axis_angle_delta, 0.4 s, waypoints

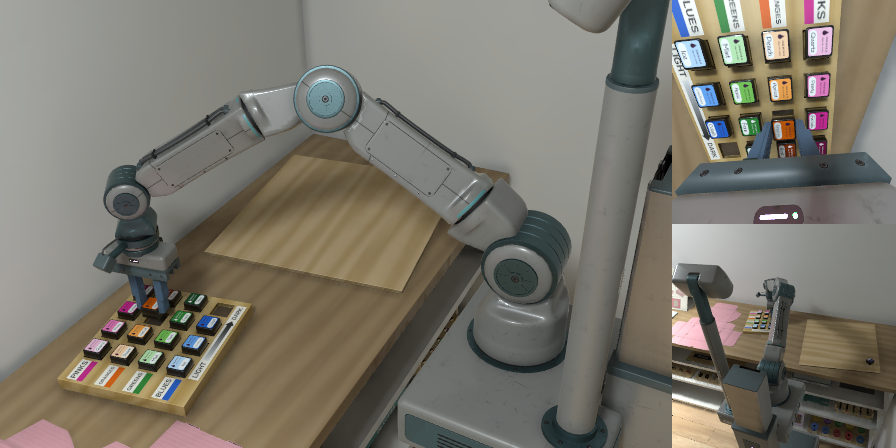R 636 237 59, 1 0 -100, 97 22 1, 32. Base. Camera -219 945 877, 46 -70 -54, -85 -52 -5

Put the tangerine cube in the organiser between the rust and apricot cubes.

position: 0.0 0.0 -1.6; gripper: 2.0
base: 0.0 0.0 0.0
